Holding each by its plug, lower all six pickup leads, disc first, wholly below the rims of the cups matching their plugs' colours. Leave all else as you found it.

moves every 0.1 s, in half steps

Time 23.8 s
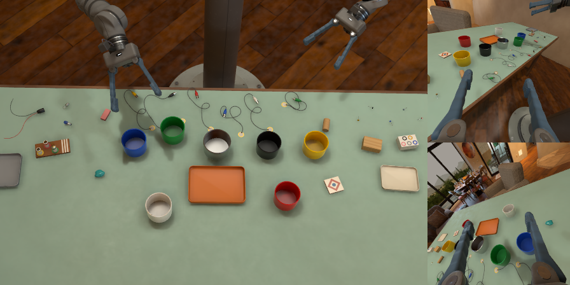C561 R459847469533535412408533479124e405858596 L603871535433542438434505575124e665844657

L500500500500500500460
L508500509500496500460
L524500524500492500460
L546500544500484500500
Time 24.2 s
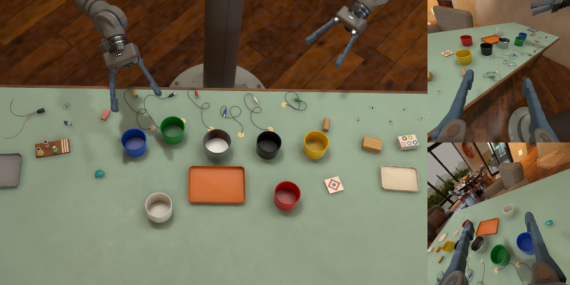C561 R459847469533535412408533479124e405858596 L606871537435542436432505573108e665842659

L565500562500478500460
L575500573500474500460
L575500573500474500460
L564500561500478500462
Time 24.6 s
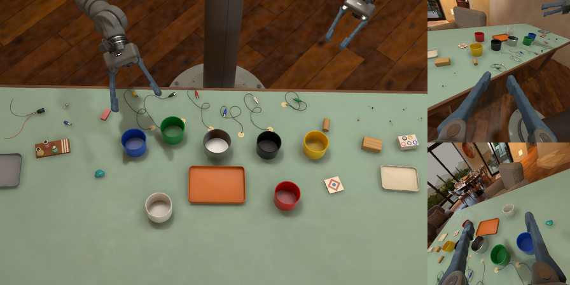C561 R459847469533535412408533478124e405858596 L619871549446542427421505562033e667826675

L548500546500484500500e501414543
L530502527500490500500
hold
hold
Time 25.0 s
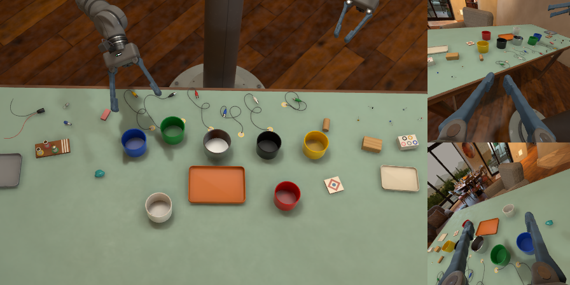C561 R459847469533535412408533479124e405858596 L624871554450542424418505557023e667815681

L501500501
hold
hold
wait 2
R507500499500498497500
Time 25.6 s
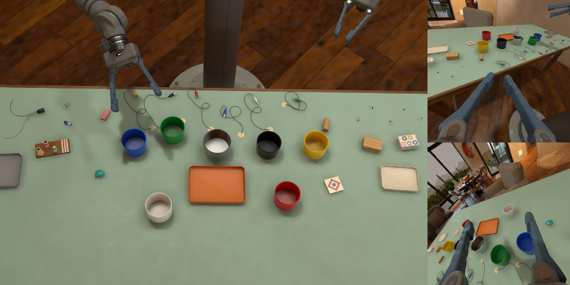C561 R459847469533535412408533479124e405858596 L624871554450542424418505557023e667814681

R518500499502496493500
R535500500503494489500
R550500501503492486500
R566500501505490482500
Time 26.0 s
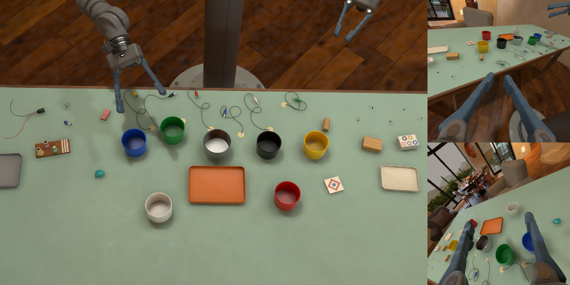C561 R464847469537534414411538476124e405858594 L624871554450542424418505557023e667814681

R580498505507488475500
R597496508508484471500
R610494513513482467500
R621494519514478465500
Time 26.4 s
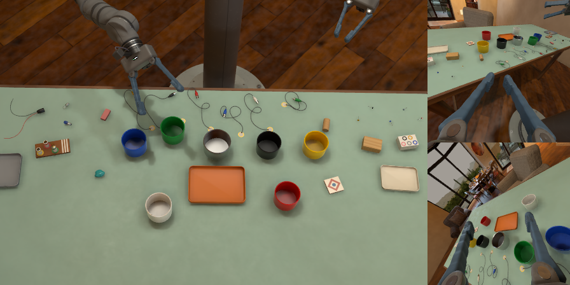C561 R480846470550531419420553472124e406860588 L624871554450542424418505557023e667814681

R628492527517476463500
R636490535520474460500
R642486546526472457500
R646486556530470459500e510498434
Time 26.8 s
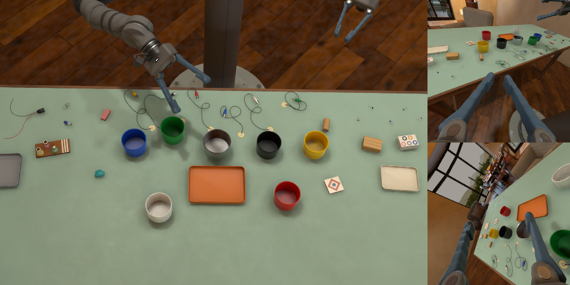C561 R503845476567526431440574469124e408862578 L624871554450542424418505557023e667814681

R646486567536468459500e509492430
R644486580540466461500e509488427
R638486591544464462500e510484428
R632488599550464465500e510480425
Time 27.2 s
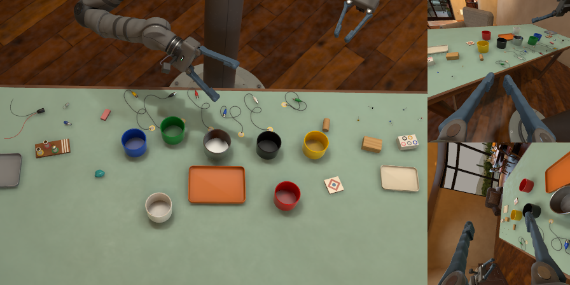C561 R528842488584521451465591479124e411861566 L624871554450542424418505557023e667814681

R623492607554464470500e512476424
R613498611555464477500e516476423
R603504615553464484500e522476423
R593508610549466491500e529480422
